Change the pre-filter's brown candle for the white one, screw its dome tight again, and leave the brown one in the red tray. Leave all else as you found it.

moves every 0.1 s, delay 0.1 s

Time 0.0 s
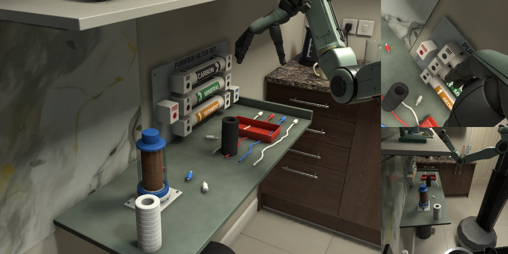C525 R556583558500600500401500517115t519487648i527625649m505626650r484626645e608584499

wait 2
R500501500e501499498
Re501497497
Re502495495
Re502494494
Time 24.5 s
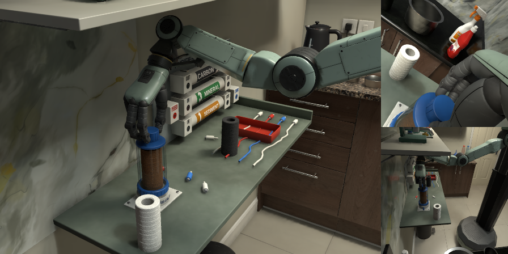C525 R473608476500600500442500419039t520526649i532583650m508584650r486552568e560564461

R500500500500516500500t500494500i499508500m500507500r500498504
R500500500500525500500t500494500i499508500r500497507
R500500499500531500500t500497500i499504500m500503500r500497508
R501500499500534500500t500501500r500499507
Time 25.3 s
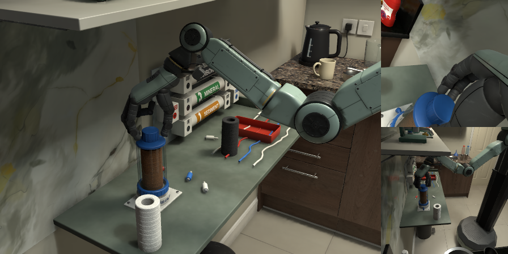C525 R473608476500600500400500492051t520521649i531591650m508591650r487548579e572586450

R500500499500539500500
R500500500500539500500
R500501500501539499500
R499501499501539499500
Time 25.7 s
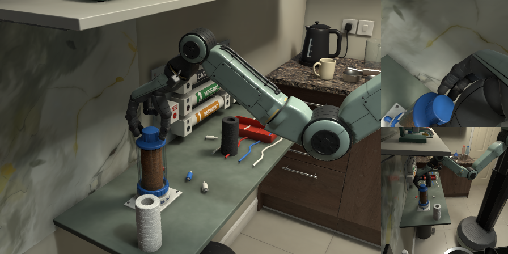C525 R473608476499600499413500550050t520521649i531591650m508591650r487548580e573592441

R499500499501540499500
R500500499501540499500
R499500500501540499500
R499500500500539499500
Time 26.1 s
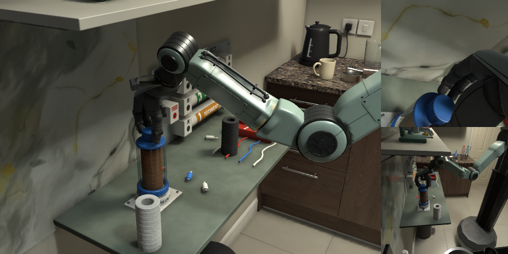C525 R473608476499600500458500591050t520521649i531591650m508591650r487548580e568588433

R500500499500538499500
R500500500500536499500
R500500500500533499500
R500499500500527499500
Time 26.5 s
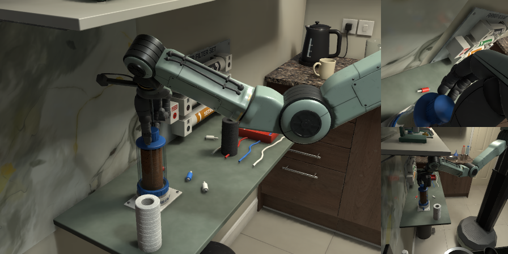C525 R473608476499600500514500599050t520521649i531591650m508591650r487548580e557576430

R500499499500519499500
R500499499500511499500
hold
R500500500500501500500
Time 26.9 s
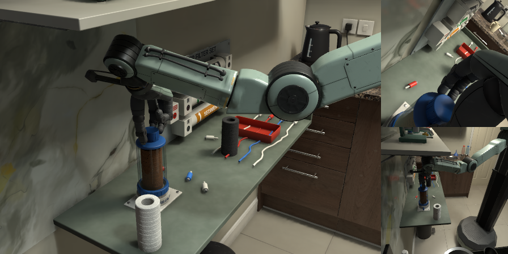C525 R473608476500600500538500592050t520521649i531591650m508591650r487548580e549564431

hold
hold
R500500500500499500500t500504500i500496500m500497500
Rt500505500i500494500m500495500
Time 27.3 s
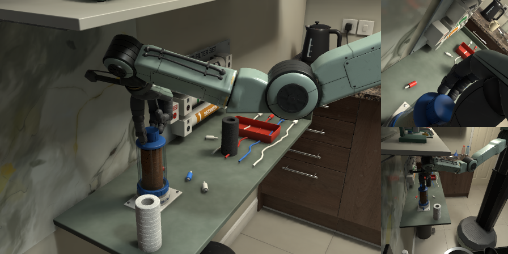C525 R473608476500600500538500592050t520522649i531591650m508591650r487548580e549563431

R500500500500499500500t500505500i500494500m500495500
R500499500500498500500t500504500i500494500m500495500
Rt500504500i500494500m500495500
R500500500500499500500t500499500i500499500m500495500
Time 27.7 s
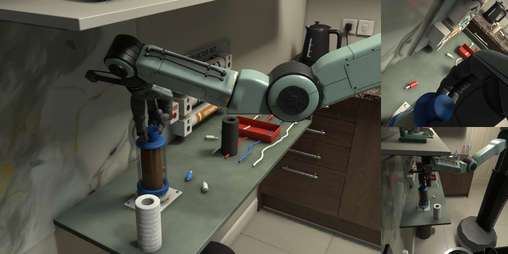C525 R473608476501600500536500593039t520526649i531584651m508584650r487548580e549564431

R500500500500497500500t500508499i499495499m500497499
R500500499500493500500t502523494i498488496m499491496r500501497
R500500499500485500500t503535489i498482495m499486494r500500496
R500500500500476500500
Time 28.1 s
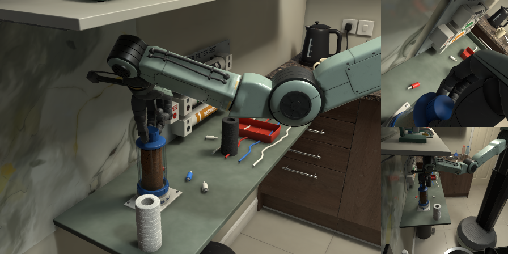C525 R473608476501600500528500596035t520528649i531583650m508583649r486549578e551567431

R500499500500469501500t502534489i498481495m500484495r500500497
R500499500500465501500t503536488i497480494m500483494r500500497
R500500500500463500500t503538486i497479493m500482493r500500497
R500500500500461500500r500501497
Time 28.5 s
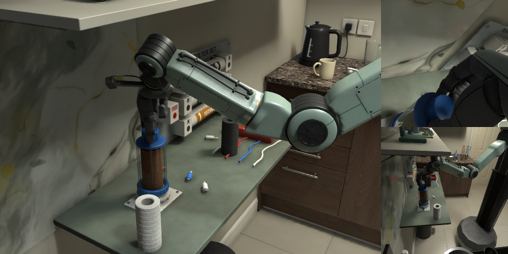C525 R473608476500600500480500598034t520529649i531582650m508582650r487548574e560581431

R500500500500460500500r500501497
R500500501500461500500
R500500501499461500500m499482493r500501497
R500500500499460500500
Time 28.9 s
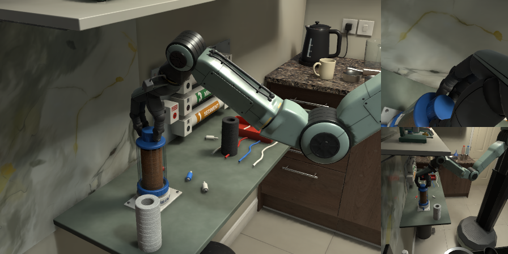C525 R473608476500600501428500569034t520529648i531582650m508582649r487549570e570590435

R500500500500460500500
R500500501500460500500r500502499
R500500501499460500500
R500500501499460500500
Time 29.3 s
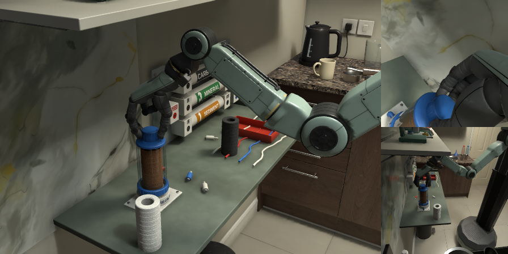C525 R473608476500600501401500514034t520529648i531582650m508582649r486552568e574591443

R500500501499460499500
R499500500499461499500
R499500500499462499500
R500500500499465500500
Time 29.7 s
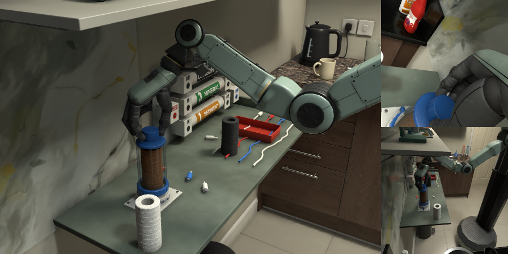C525 R473608476500600501410500456034t520528649i531582650m508582649r486552567e570582453

R500500500499468500500
R500500500500474499500
R500500500500481499500
R500500500499489499500
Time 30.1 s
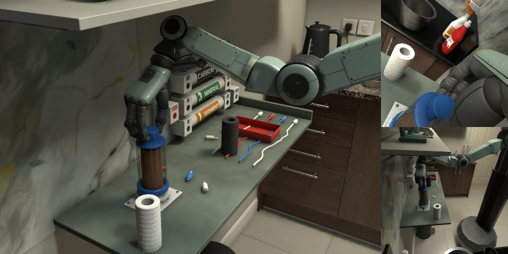C525 R473608476499600501438500421034t521529649i531582650m508582649r486552567e562568460

R500500500499496499500
R500500500500499499500
hold
hold
